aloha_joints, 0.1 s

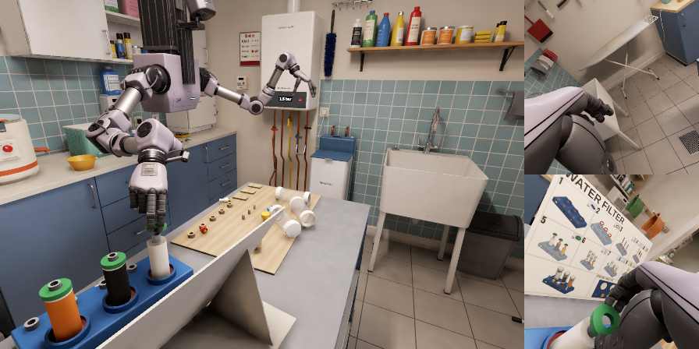R joints 9 57 80 16 -65 50, 468 -747 186, 1 -22 -97, 60 -78 18, 37, tips 15 21 124, 23 73 126, 5 73 125, -12 42 56, -28 40 51. L joints 57 26 95 27 -115 2, 592 425 424, 0 0 -100, -100 0 0, 96, tips 15 12 123, 26 -105 124, 5 -106 125, -16 -106 122, -40 -102 103. Torso joints 795. Base. Camera 864 -1191 496, -29 90 -33, 95 31 1
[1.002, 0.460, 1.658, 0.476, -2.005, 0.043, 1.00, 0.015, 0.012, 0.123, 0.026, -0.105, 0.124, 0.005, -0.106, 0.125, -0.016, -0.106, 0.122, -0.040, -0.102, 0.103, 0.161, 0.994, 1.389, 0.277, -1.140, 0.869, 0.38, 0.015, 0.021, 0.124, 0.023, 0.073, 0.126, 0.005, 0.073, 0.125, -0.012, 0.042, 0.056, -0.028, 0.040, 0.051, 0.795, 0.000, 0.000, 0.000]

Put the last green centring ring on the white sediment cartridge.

[1.002, 0.460, 1.658, 0.476, -2.005, 0.043, 1.00, 0.015, 0.012, 0.123, 0.026, -0.105, 0.124, 0.005, -0.106, 0.125, -0.016, -0.106, 0.122, -0.040, -0.102, 0.103, 0.158, 0.987, 1.383, 0.268, -1.130, 0.870, 0.23, 0.016, 0.034, 0.122, 0.022, 0.066, 0.124, 0.005, 0.067, 0.123, -0.011, 0.041, 0.056, -0.027, 0.040, 0.051, 0.795, 0.000, 0.000, 0.000]
